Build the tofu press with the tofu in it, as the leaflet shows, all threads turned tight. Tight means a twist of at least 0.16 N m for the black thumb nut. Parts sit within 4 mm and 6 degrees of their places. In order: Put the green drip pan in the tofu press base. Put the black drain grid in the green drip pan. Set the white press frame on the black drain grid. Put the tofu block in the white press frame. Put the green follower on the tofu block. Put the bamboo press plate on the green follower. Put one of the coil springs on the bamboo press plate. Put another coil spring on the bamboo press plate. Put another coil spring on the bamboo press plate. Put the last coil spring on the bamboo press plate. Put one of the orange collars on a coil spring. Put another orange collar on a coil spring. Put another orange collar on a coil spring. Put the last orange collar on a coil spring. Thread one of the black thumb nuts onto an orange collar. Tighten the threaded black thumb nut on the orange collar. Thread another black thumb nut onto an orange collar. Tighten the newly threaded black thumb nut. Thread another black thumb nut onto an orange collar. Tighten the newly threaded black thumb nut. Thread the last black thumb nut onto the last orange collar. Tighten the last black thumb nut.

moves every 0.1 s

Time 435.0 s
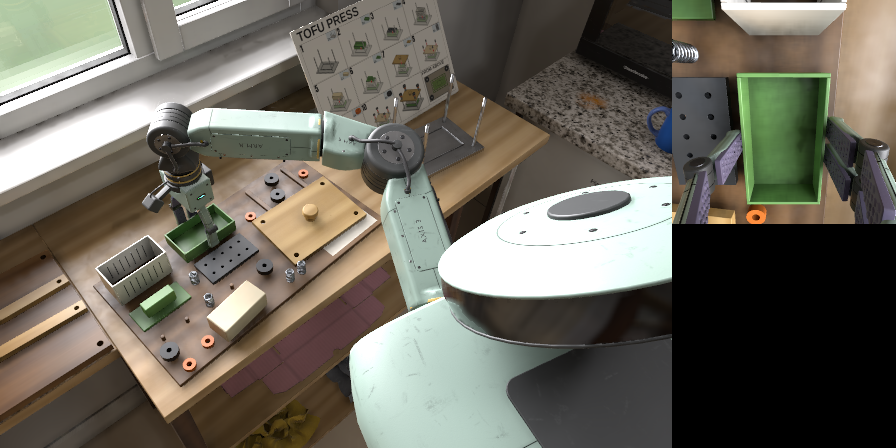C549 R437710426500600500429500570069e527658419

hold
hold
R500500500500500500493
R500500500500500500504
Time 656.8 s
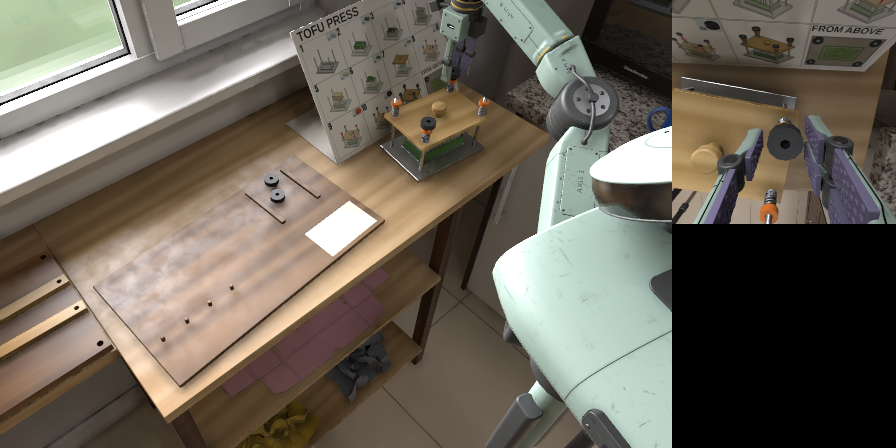C549 R569679517500600500572500570038e609650442

R500500500500448500500
R500500500500448500500
R500500500500449500500
R500500500500448500500
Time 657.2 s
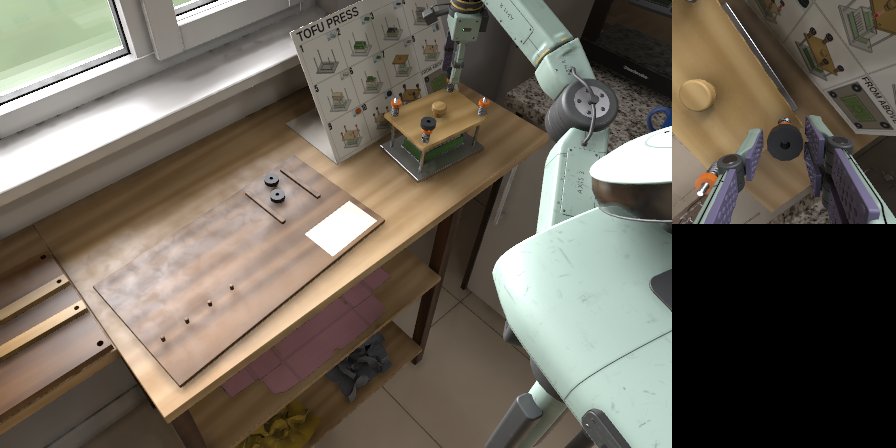C549 R569679517500600500491500600038e609652443

R500500500500449500500
R500500500500449500500
R500500500500449500500
R500500500500449499500
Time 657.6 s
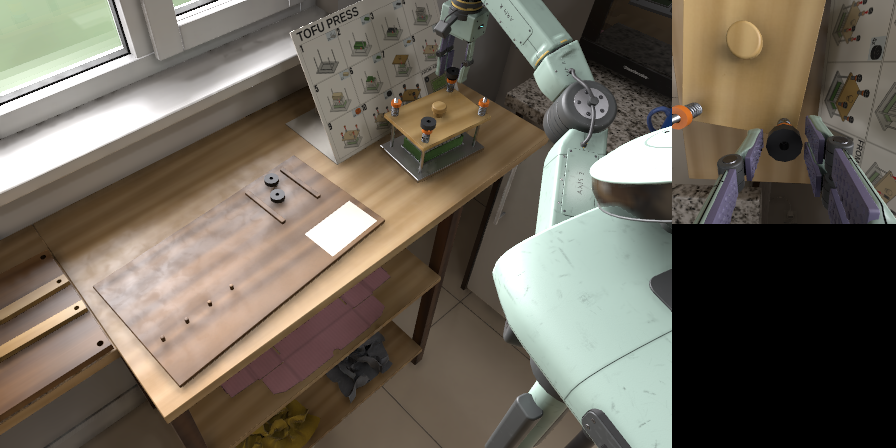C549 R569679517500600500423500564038e609653443

R500500500500458499500
R500500500500467500500
R500500500500481500500
hold
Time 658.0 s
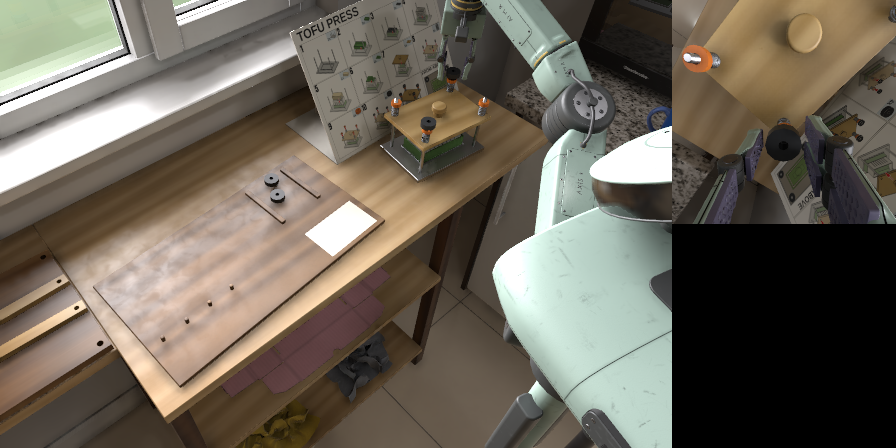C549 R569679517500600500402500520038e609653444

hold
R500500500500500500485
hold
hold
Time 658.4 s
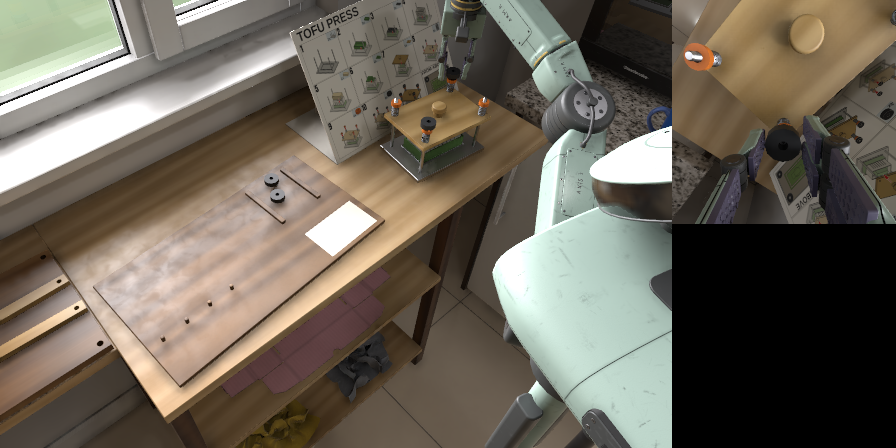C549 R569679517500600500402500519034e609653444

hold
hold
hold
R499500501500500500492
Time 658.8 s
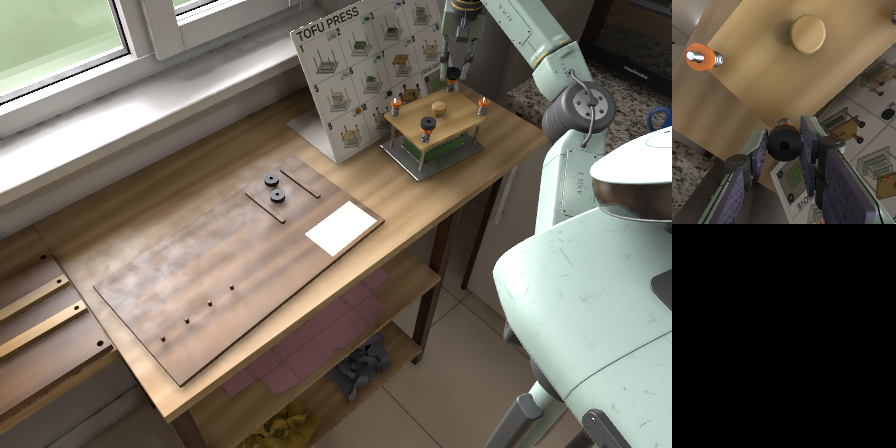C549 R569679517500600500402500519029e609653444

hold
hold
hold
hold
R499500500500513501500
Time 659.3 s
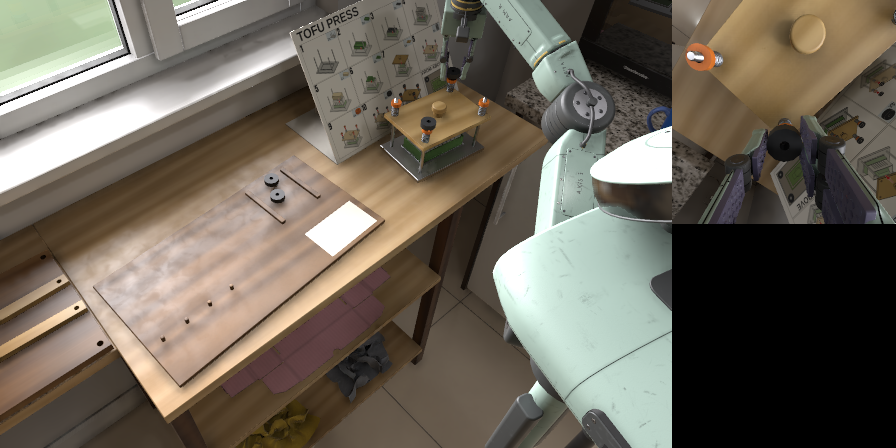C549 R569679517501600500402501519029e608653444

R499500501500528501500
R499500501500539500500
R499500501501546500500
R500500500501550500500
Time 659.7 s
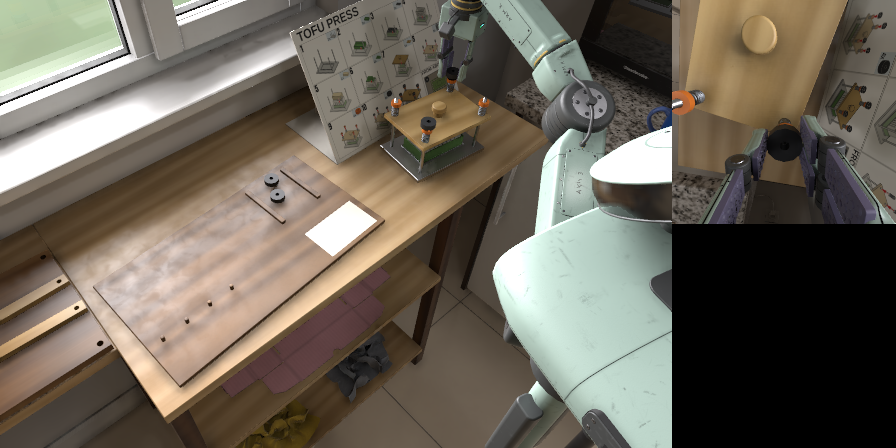C549 R569679517500600500427500568029e608653444

R500500500501551500500
R500500500500551500500
R500501500500551500500
R500501500500551500500
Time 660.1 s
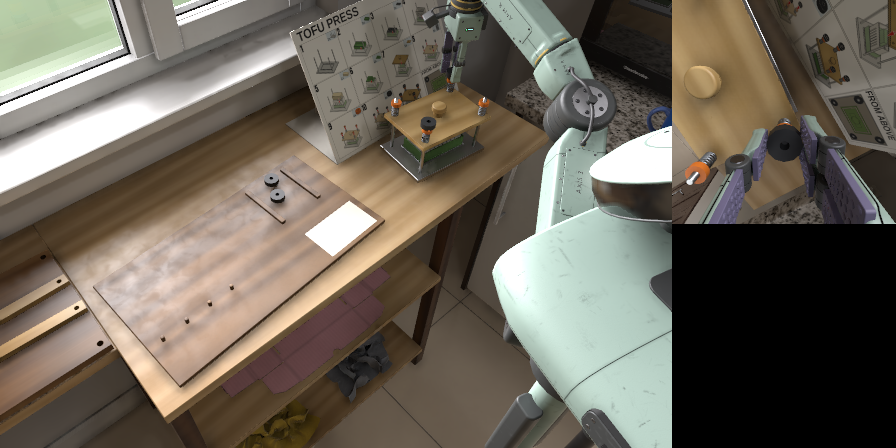C549 R569679517500600500485500599029e608652443

R501501500500551500500
R501500500500550500500
R501500499500551500500
R501500499500551500500
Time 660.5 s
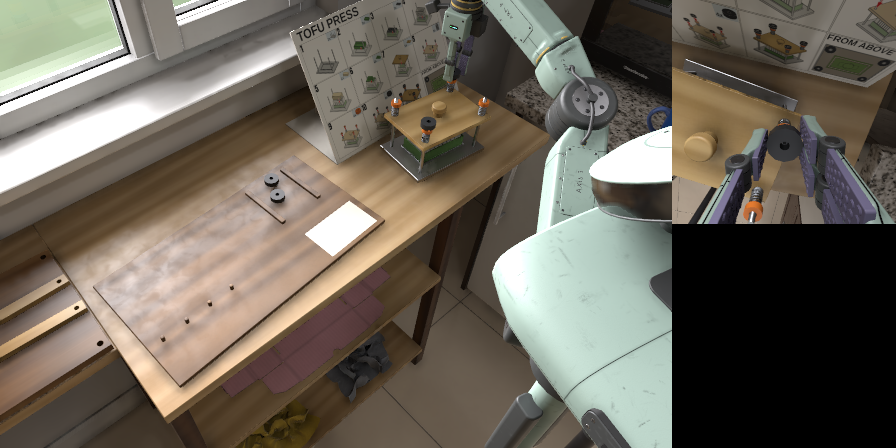C549 R569679517500600500566500575029e609650442

R501500499500551500500
R501500499499551499500
R500500499499551499500
R500500498500551500500
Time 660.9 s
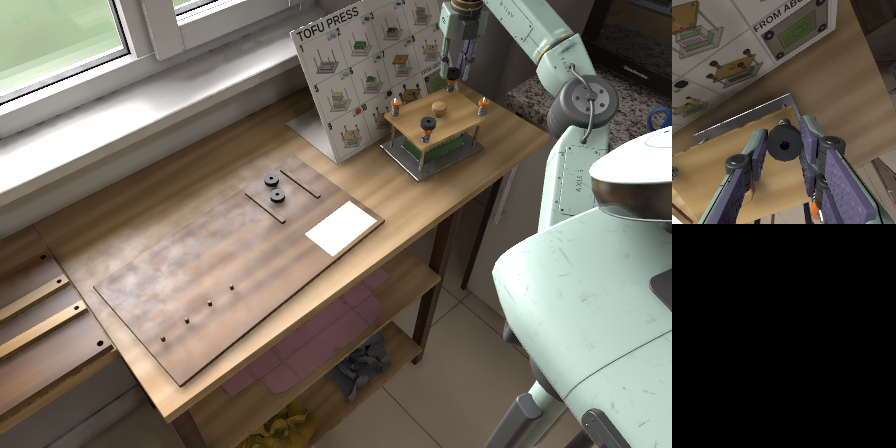C549 R569679517500600500600500508029e608649442

R500500498500551500500
R500500498499550500500
R500500498499547500500
R500500498499536500504
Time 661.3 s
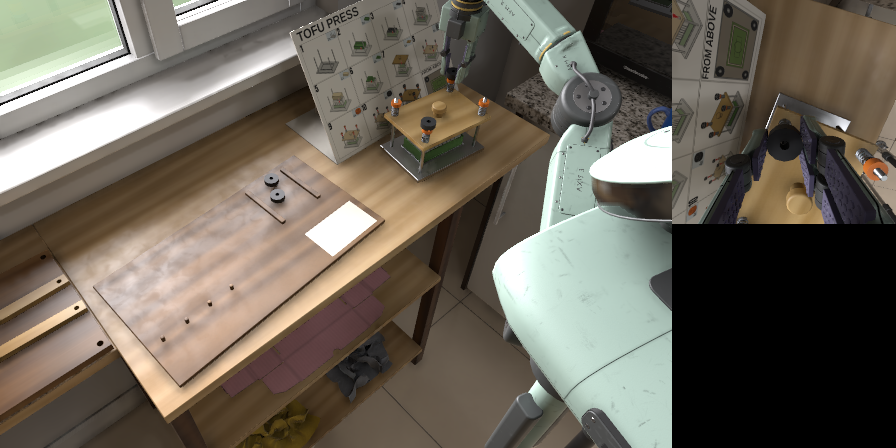C549 R569679517500600501578501437029e609647441

R499500498499523500500
R499500498499518500500
R499500498499517500500
R499500498499516500500
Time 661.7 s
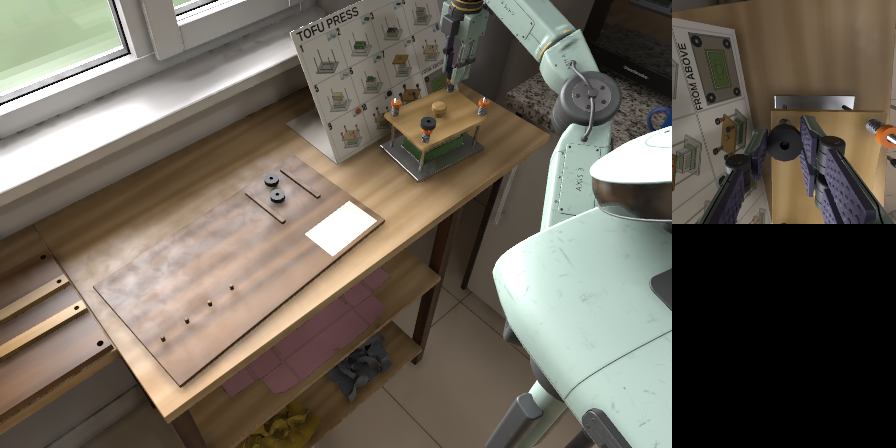C549 R569679517500600501554500416029e608646440

R499500498499519500500
R499500498499531501500
R499500498499543501500
R499500498499549500500
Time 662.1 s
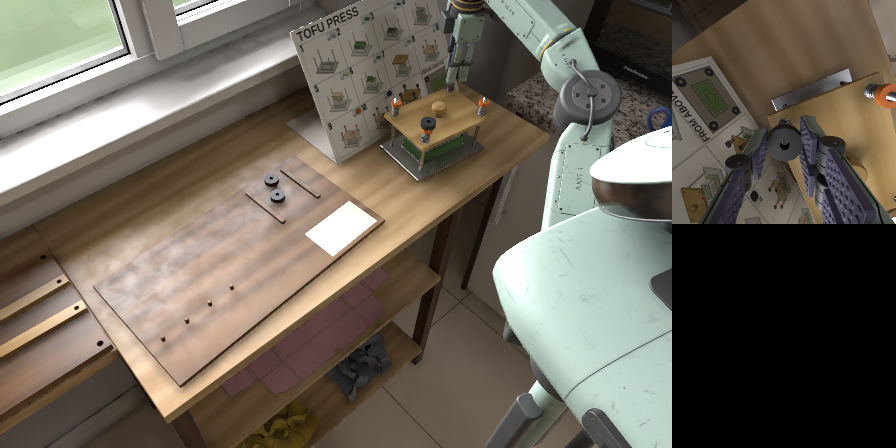C549 R569679517500600500511501401029e608645440

R499500498500549500500
R500500500500487500500
hold
hold
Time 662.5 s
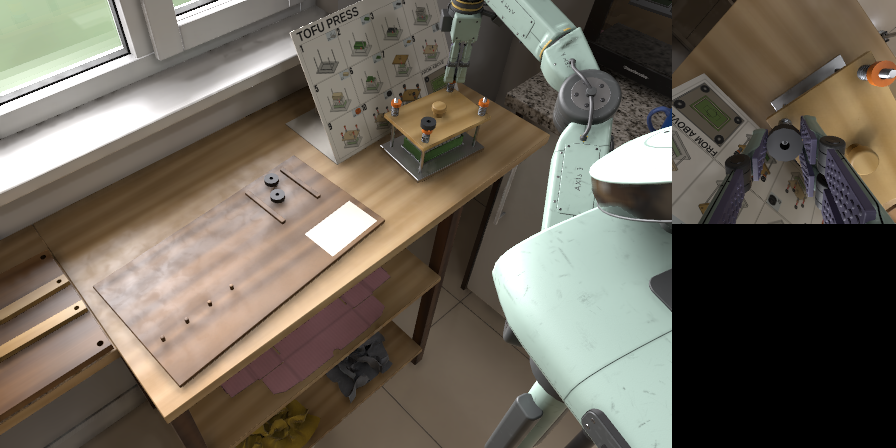C549 R569679517500600500499500400029e608645440

hold
hold
R500499500500507500492
R500499500500514500500
